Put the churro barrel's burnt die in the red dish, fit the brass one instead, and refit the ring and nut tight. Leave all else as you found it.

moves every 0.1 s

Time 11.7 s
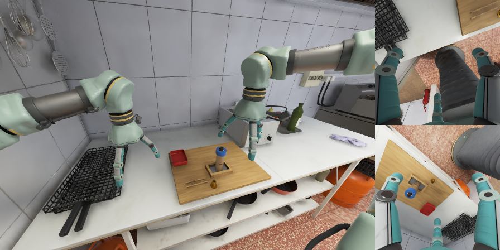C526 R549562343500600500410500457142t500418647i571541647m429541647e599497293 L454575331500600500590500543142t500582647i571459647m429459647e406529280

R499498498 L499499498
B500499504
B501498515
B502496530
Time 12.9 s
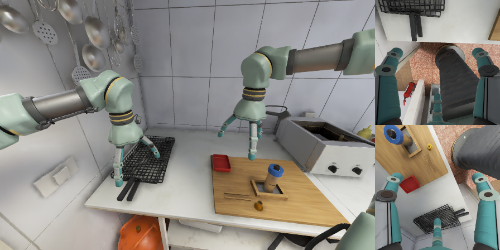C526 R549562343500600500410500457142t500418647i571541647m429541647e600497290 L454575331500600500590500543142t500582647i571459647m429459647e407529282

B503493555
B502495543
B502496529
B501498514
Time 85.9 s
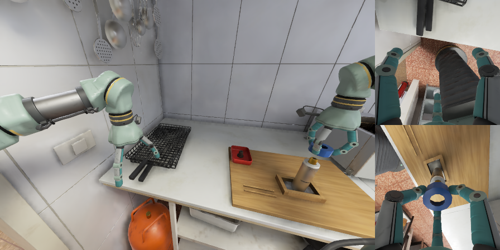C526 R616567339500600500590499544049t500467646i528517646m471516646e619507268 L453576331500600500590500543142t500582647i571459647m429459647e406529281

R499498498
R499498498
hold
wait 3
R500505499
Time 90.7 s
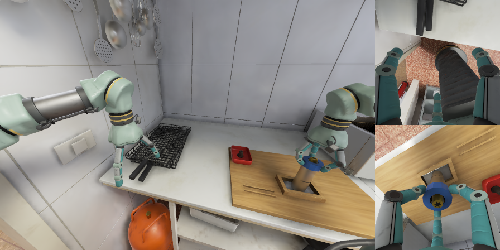C526 R616584340500600500468500595053t500465646i530517646m471517646e624516270 L453576331500600500590500543142t500582647i571459647m429459647e406529281

R499500499500510500500t500497500i502502500m497501500
Rt500497500i502502500m497502500
Rt500495500i504503500m496502500
Rt500497500
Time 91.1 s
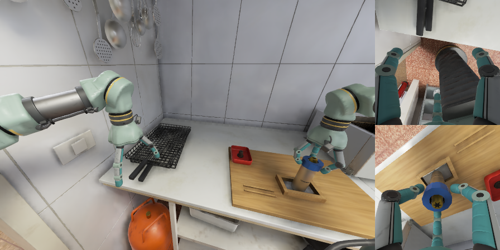C526 R616584340500600500473500596062t500461646i533519646m467519646e624516270 L453575331500600500590500543142t500582647i571459647m429459647e406529280

R500498498500499500500
R500498498500492500500m499501501
R500498498500482500500
R500498498500464500500
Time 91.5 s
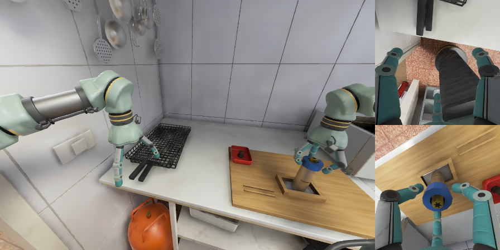C526 R616584340500600500460500592064t500460646i535520646m465520647e624516270 L453575331500600500590500543142t500582647i571459647m429459647e406529281

R499498498500447500500t500499501
R499498498500437500500
R499498499501433500500
R500498499501432500500
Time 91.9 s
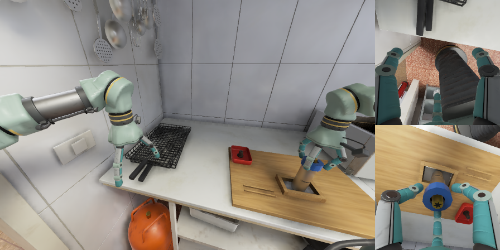C526 R616584340500600500408500540065t500459647i535520646m465520647e624515270 L453575331500600500590500543142t500582647i571459647m429459647e406529280

R500499499500432500500e502504503
R500499498500432500500
R499498498500432500500
R499498498501431500500
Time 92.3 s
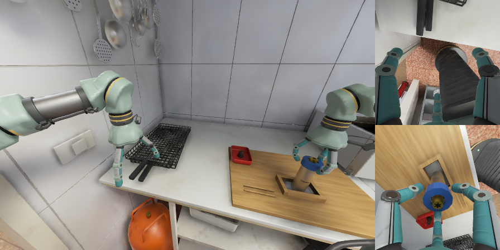C526 R616584340499600500409499459065t500459647i535520646m465520647e624516270 L453576331500600500590500543142t500582647i571459647m429459647e406529280

R499498499501431499500
R499498499500432499500
R500498499500432499500
R500498498500432500500e501504503
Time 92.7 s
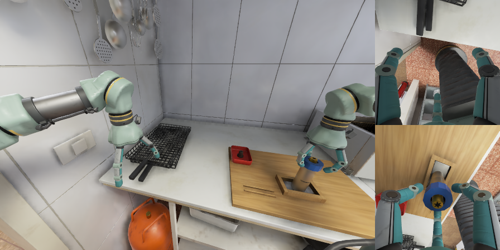C526 R616584340500600500470500405065t500459647i535520646m465520647e624515270 L453576331500600500590500543142t500582647i571459647m429459647e406529281

R500498498500432500500
R500499498500432500500
R499498499500432500500
R499498499500431500500
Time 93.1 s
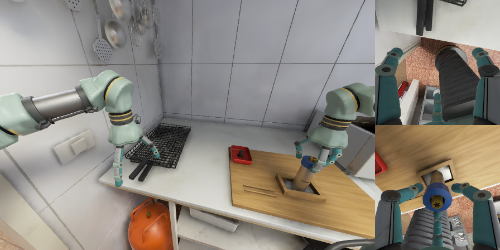C526 R616584340500600500550500413065t500459647i535520646m465520647e624516270 L453575331500600500590500543142t500582647i571459647m429459647e406529281

R499498498500431500500
R500498498500432500500
R500499498500432500500e502504502
R500498499500432500500
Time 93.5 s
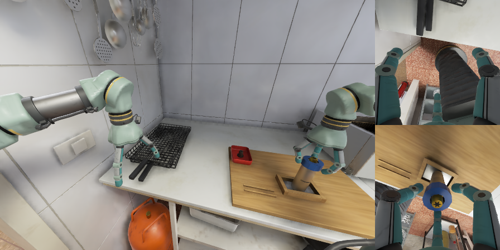C526 R616583340500600500598500479065t500459647i535520646m465520647e624515270 L453575331500600500590500543142t500582647i571459647m429459647e406529280

R499498499500432500500
R499498499500432500500
R499498498500434500500t500505500i497498501m504498500
R500498498500447500500m505497500
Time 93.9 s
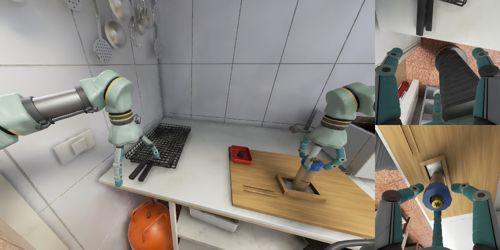C526 R616583340500600500582500557061t500462647i534520647m467519647e624515270 L453575331500600500590500543142t500582647i571459647m429459647e406529280

R500499498500463500500t500506500i496497500
R500499498500480500500t500506500i495497500m505497500
Rt500502500i495497500
Rt500506498i494497498m507496498
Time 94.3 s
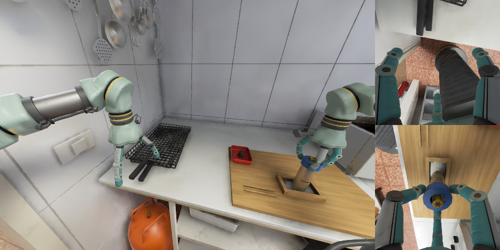C526 R616583340500600500566500576053t500465647i530518647m470517647e624515270 L453575331500600500590500543142t500582647i571459647m429459647e406529281

Rt500516494i482489492m519489492
Rt500525490i472483486m529484485
R499498499501502500500
R499498499501512500500i472484486m529484485
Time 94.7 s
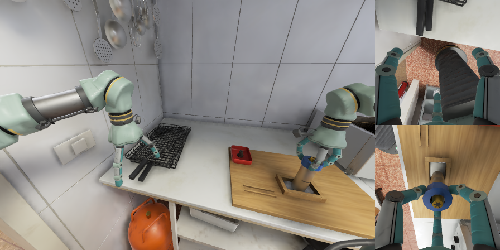C526 R616584340500600500567500575050t500467646i529517646m472516646e624515270 L453575331500600500590500543142t500582647i571459647m429459647e406529281

R500498499500524500500
R500499499500542500500e502504504
R500499499500556500500
R499499499501564500500
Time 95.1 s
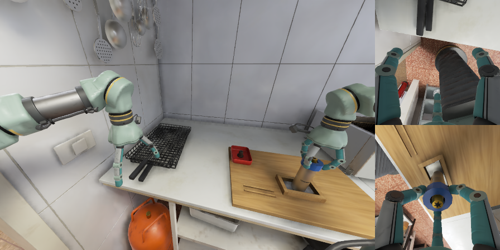C526 R616584340500600500595500531050t500467646i529516646m472516646e625516270 L453576331500600500590500543142t500582647i571459647m429459647e406529281

R500499499500567500500
R500499499500568500500
R500499499500569500500
R500499499500569500500e501503502
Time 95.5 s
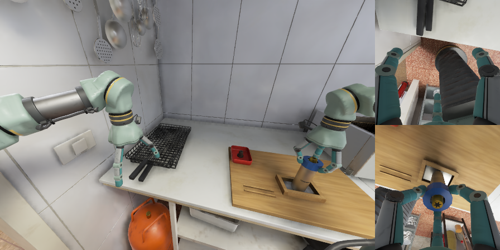C526 R616584340500600500587500451050t500467646i529517646m472516646e624516270 L453576331500600500590500543142t500582647i571459647m429459647e406529281

R500499499500568500500
R500499499500568500500
R500499499500568500500
R500499499500569500500
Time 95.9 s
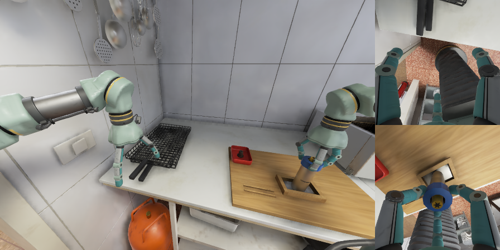C526 R616584340499600500522500403050t500468646i529517646m472517646e624516270 L453575331500600500590500543142t500582647i571459647m429459647e406529281

R500499499500569500500e501502502
R500499499500568500500i472483486m529483485
R500499498500568500500
R500499498500568500500
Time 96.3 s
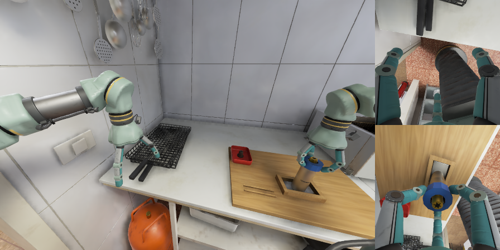C526 R616584340500600500443500418050t500468646i529517646m472517646e625516270 L453576331500600500590500543142t500582647i571459647m429459647e406529281

R500499498500569500500
R500499499500569500500e501503503
R500499499500568500500
R499499499500568500500
